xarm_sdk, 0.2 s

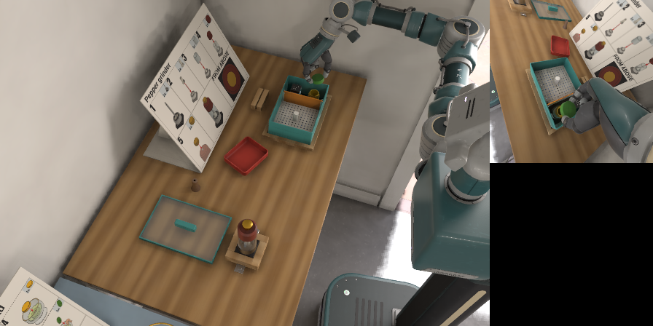R 355 -518 126, -22 5 -97, 85 49 -17, 19, tips 15 23 124, 15 70 125, 7 44 63, -10 43 56, -22 42 51. Base. Camera 380 565 1205, 10 -56 -82, -98 -18 0
arm.set_servo_cartesian([354.7, -517.7, 126.3, -170.3, -8.8, 118.5])
arm.set_gripper_position(169)
arm.move_thumb(14.7, 22.9, 124.1)
arm.move_index(14.8, 69.7, 125.2)
arm.move_middle(6.6, 44.4, 63.0)
arm.move_ring(-9.9, 42.5, 56.0)
arm.move_little(-22.1, 42.2, 50.9)
base.move(0.0, 0.0, 0.0)

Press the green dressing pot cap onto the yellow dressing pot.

arm.set_servo_cartesian([356.0, -517.4, 125.9, -170.0, -8.9, 118.6])
arm.set_gripper_position(37)
arm.move_thumb(15.9, 32.2, 122.4)
arm.move_index(16.1, 60.0, 123.3)
arm.move_ring(-10.0, 42.7, 55.9)
arm.move_little(-21.7, 41.7, 51.3)
base.move(-0.2, -0.6, 0.0)
